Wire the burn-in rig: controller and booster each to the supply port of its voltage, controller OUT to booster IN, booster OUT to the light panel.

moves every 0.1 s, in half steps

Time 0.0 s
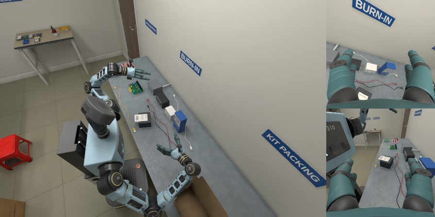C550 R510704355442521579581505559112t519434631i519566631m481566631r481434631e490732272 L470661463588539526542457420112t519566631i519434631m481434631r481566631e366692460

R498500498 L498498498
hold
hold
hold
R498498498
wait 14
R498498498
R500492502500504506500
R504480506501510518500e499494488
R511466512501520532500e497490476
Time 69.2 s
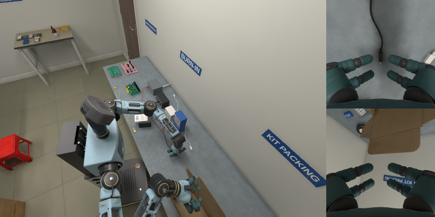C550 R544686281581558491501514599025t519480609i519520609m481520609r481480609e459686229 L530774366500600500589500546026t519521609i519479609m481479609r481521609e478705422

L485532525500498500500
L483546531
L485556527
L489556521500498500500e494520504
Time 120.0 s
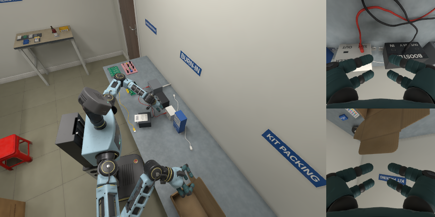C550 R537686294581557491501514599025t519480609i519520609m481520609r481480609e452686243 L495757472541582540445488582026t519521609i519479609m481479609r481521609e411698491

L461488602532468422500
L455492610517466431500
L453496612499468442500
L458498594490472458500
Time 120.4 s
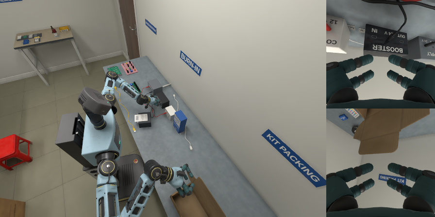C550 R537685295581557491501514599025t519480609i519520609m481520609r481480609e452686243 L489755490558560555429505570026t519521609i519479609m481479609r481521609e395694491

L467498572489480472500
L480498541491488486500
hold
hold
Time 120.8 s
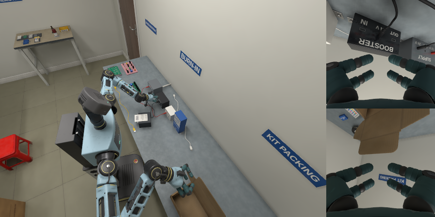C550 R537685295581557491501514599025t519480609i519520609m481520609r481480609e452686243 L486755497559557556425515564026t519521609i519479609m481479609r481521609e389690490

hold
hold
B500500501
B500502508
B500504521
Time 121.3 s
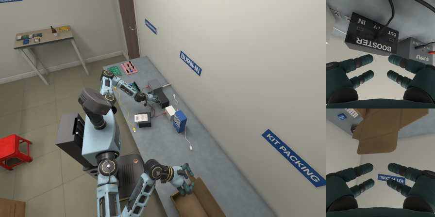C550 R538686297581558493499514599025t519480609i519520609m481520609r481480609e453686243 L484755499558557558424515563026t519521609i519479609m481479609r481521609e388690490

B500507536
B500510550
B499513561
B499515568
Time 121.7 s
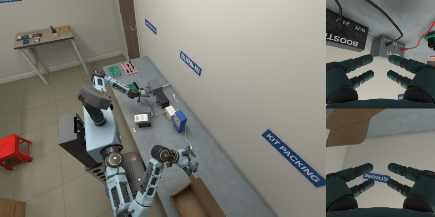C550 R545686323582558505484514598025t519480609i519520609m481520609r481480609e468686255 L460755514549557566415515550026t519521609i519479609m481479609r481521609e369690491

B499515572
B499515573
B499515571
B499514565
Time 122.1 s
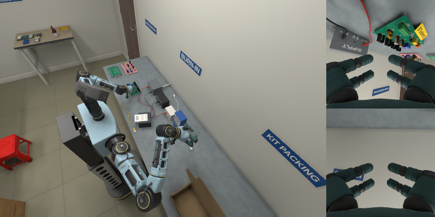C550 R548685361579558522464514592025t519480609i519520609m481520609r481480609e487686278 L424755529534557575406515531026t519521609i519479609m481479609r481521609e340690487

B500511556
B500509544
B500506530
B500503515
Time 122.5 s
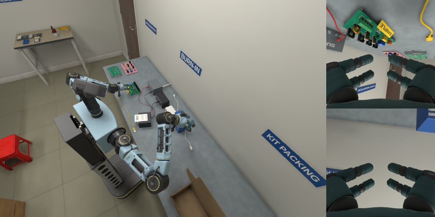C550 R546685382576557531453514587025t519480609i519520609m481520609r481480609e496686295 L403755534525558578403515520026t519521609i519479609m481479609r481521609e322690481

hold
hold
L500498498
hold
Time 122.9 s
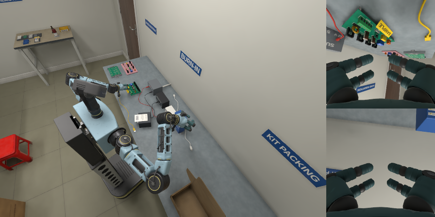C550 R546686382575558532453514587025t519480609i519520609m481520609r481480609e497686295 L403755534525557578403515520026t519521609i519479609m481479609r481521609e321690481

hold
L481498513498494492500
L461498528493488484500
L428498551477476475500
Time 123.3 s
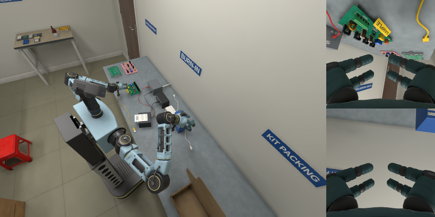C550 R546686382575558532453514587025t519480609i519520609m481520609r481480609e497686295 L400755537524558578403520516026t519521609i519479609m481479609r481521609e320689480

L403498569459466470500
L393494573441462477500
L399492569427462485500
L413494558420464496500
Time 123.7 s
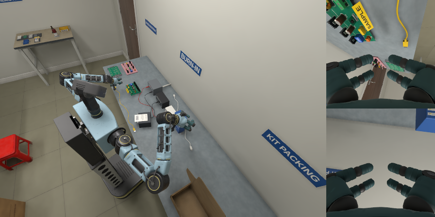C550 R546685382576557532453514587025t519480609i519520609m481520609r481480609e497686295 L383755548516578560405530487026t519521609i519479609m481479609r481521609e316683474

L424502550414468502500
L434518541410470508500
L442536537412474512500
L457564524424478512500
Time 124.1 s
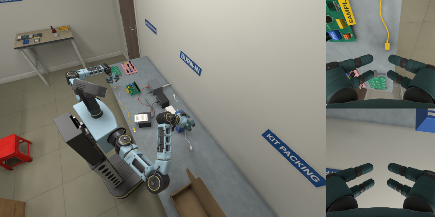C550 R546685382575557532453514587025t519480609i519520609m481520609r481480609e497686295 L371759556505598520409513461026t519521609i519479609m481479609r481521609e323689482

L471586513442482511500
L484584503466488508500
L492568498
L496542496
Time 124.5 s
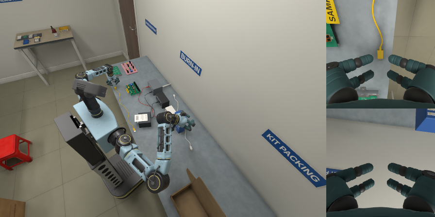C550 R546685382575557532453514587025t519480609i519520609m481520609r481480609e497686295 L369772557501600500412501453026t519521609i519479609m481479609r481521609e334698490

hold
L500506496500500502500
hold
L500500498
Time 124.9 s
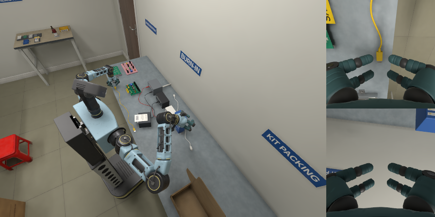C550 R546685382575557532453514587025t519480609i519520609m481520609r481480609e497686295 L369773556500600500412500453026t519521609i519479609m481479609r481521609e335699490

hold
hold
L504506492
L507514486
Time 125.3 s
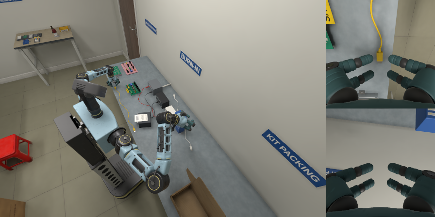C550 R546685382575557532453514587025t519480609i519520609m481520609r481480609e497686295 L369774556500600500412500453026t519521609i519479609m481479609r481521609e335699490

L513530477
L517544471
L517554473
L511556479
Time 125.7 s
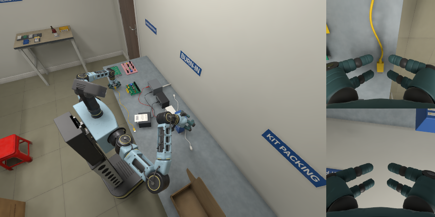C550 R546685382575557532453514587025t519480609i519520609m481520609r481480609e497686295 L371781552500600500412500453026t519521609i519479609m481479609r481521609e335700490

L505546488
L502534494
hold
hold
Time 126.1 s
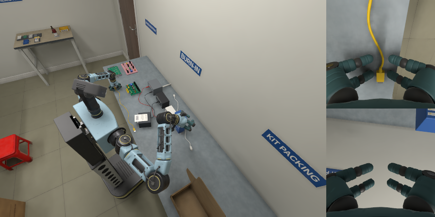C550 R546685382575557532453514587025t519480609i519520609m481520609r481480609e497686295 L372786551500600500412500453026t519521609i519479609m481479609r481521609e336702490

hold
hold
Lt500495501i500504501m500505501r500495501
hold
Li500505500
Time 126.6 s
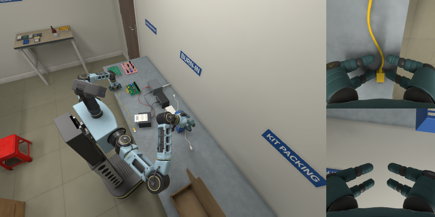C550 R546686382575557532453514587025t519480609i519520609m481520609r481480609e497686295 L372786551500600500412500453018t519517609i519482609m481483609r481517609e336702490

Lt500495500i500505500m500505500r500495500
Lt500495500i500505500m500505500r500495500
Lt500495500i500505500m500500501r500500501
Lt500495500i500505500m500499500r500501500
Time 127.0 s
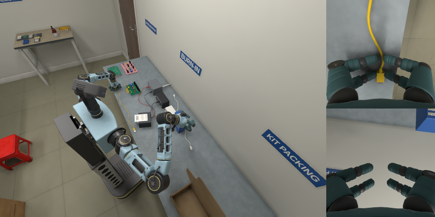C550 R546686382575557532453514587025t519480609i519520609m481520609r481480609e497686295 L372786551500600500412500453008t519511609i519488609m481485609r481515609e336702490

Lt500495500i500505500
Lt500495500i500505500
Lt500496501i500504501
Lt500496501i500504501
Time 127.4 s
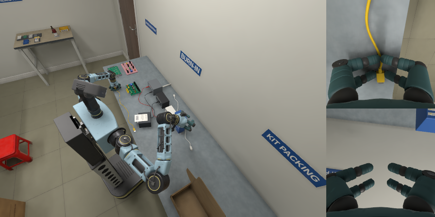C550 R546685382575557532453514587025t519480609i519520609m481520609r481480609e497686295 L372786551500600500412500453000t519507609i519492609m481484609r481516609e336702490

Lt500495501i500505501
Lt500500499i500503500
Lt500497498i500505497m500504498r500496498
Lt500495495i500509493m500509495r500491495
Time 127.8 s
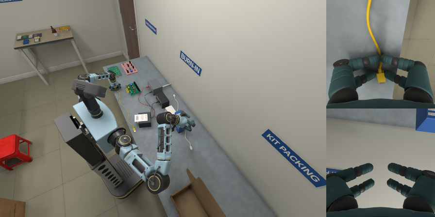C550 R546686382575558532453514587025t519480609i519520609m481520609r481480609e497686295 L372786551500600500412500453000t519507609i519493609m481484609r481515608e336702490

Lt500492494i500511492m500512493r500489493
hold
Lm500510494
L498502500
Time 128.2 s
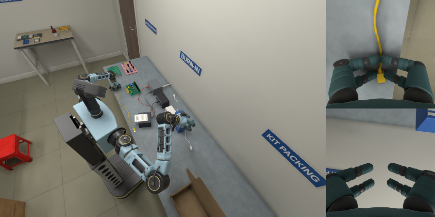C550 R546686382575557532453514587025t519480609i519520609m481520609r481480609e497686295 L372786551500600500412500453000t519506608i519493609m481486608r481514608e336702490

L498498500
L498492500
L498480498
L498468498
L498452498
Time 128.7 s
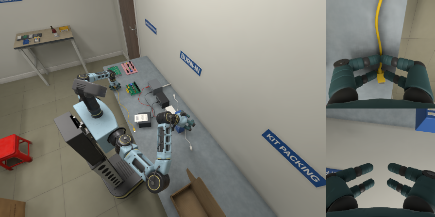C550 R546685382575557532453514587025t519480609i519520609m481520609r481480609e497686295 L372783551500600500412500453000t519506609i519493609m481486608r481514608e335701490

L500442498
L500442498
L500448498
L500464498
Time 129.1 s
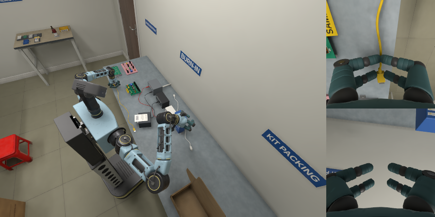C550 R546685382575557532453514587025t519480609i519520609m481520609r481480609e497686295 L372774551500600500412500453000t519506609i519493609m481486608r481514608e333698489

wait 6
L500498498
hold
hold
L500478496
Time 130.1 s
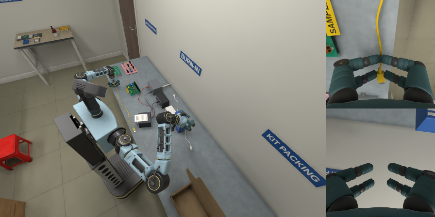C550 R546685382575557532453514587025t519480609i519520609m481520609r481480609e497686295 L372773551500600500412500453000t519506609i519493609m481486608r481514608e333697489

L500452496502498500500
L502410498502494500500
L502376500504486502500
L504352500506476504500
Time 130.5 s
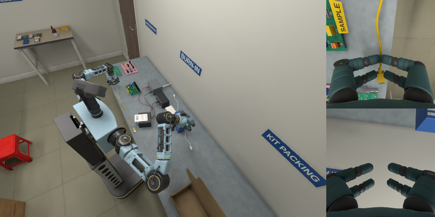C550 R546685382576557532453514587025t519480609i519520609m481520609r481480609e497686295 L372762551500600501413500451000t519506609i519493609m481486608r481514608e330694488

L504340500512464505500
L504336504524450509500
L504336506537442512500
L502336508551444514500
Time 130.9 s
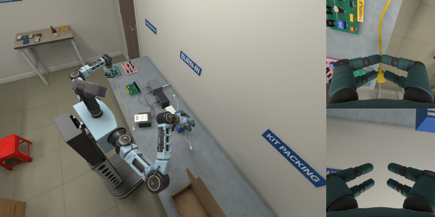C550 R546685382576557532453514587025t519480609i519520609m481520609r481480609e497686295 L373736552494599511426504432000t519506609i519494609m481486608r481514608e328690487

L502336508563452515500
L502334508566458507500
L502334508564462495500
L502338506553464472500
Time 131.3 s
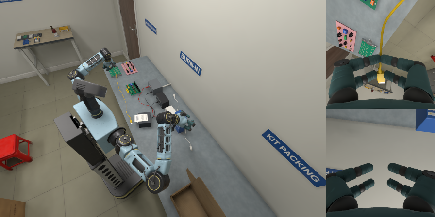C550 R546685382575557532453514587025t519480609i519520609m481520609r481480609e497686295 L374710555484590541444526421000t519506609i519494609m481486608r481514608e328688486

L504342506542464452500
L504344504531470432500
L504342502524478423500
L504340500522492421500
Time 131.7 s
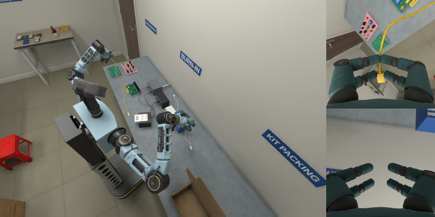C550 R546685382575557532453514587025t519480609i519520609m481520609r481480609e497686295 L375688556498583555467551421000t519506609i519494609m481486608r481514608e327686486

L502338498526504423500
L502336496535512432500
L502336494545514442500
L506336490554518457500
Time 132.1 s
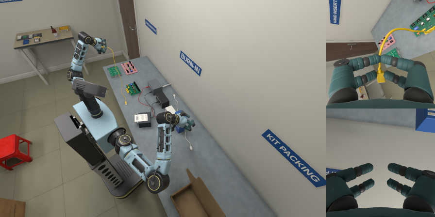C550 R546685382576557532453514587025t519480609i519520609m481520609r481480609e497686295 L376659556533566568493573432000t519506609i519494609m481486608r481514608e327685485

L509338484563520473500e502492498
L519340475568526493500e514486505
L528346465571530511500
L542352450569534529500
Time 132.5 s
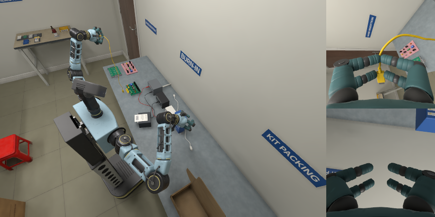C550 R546685382576557532453514587025t519480609i519520609m481520609r481480609e497685295 L379634553548537580493592461000t519506609i519494609m481486608r481514608e329683487

L555362435566538541500
L570378421558540547500
L582394406550542550500e579434520
L591414396546544548500
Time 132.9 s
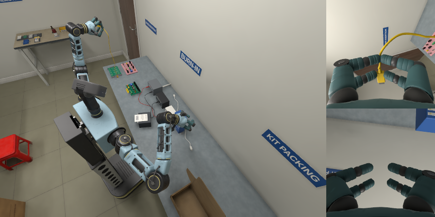C550 R546686382576557532453514587025t519480609i519520609m481520609r481480609e497685295 L389614542558523578466594497000t519506609i519494609m481486608r481514608e342675492

L597432387544546546500
L601454383542550542500
L605472381540552538500
L607486381538556532500
